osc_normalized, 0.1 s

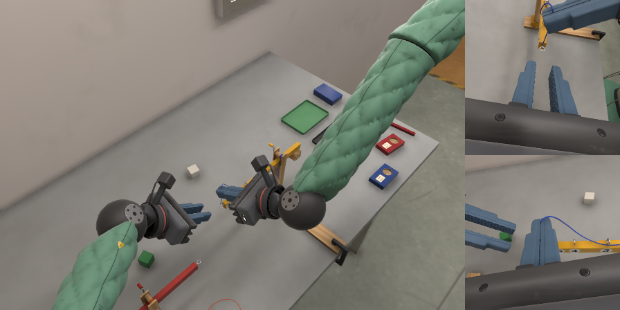R 694 16 237, 88 9 -47, 10 -99 0, 0. L 706 76 214, -13 -79 -60, -99 16 0, 18. Camera 338 392 939, 44 -50 -74, -76 -66 0

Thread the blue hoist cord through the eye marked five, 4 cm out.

[-0.006, -0.004, -0.006, 0.000, 0.000, 0.000, 1.00, -0.001, -0.015, -0.030, 0.000, 0.000, 0.000, 0.67]
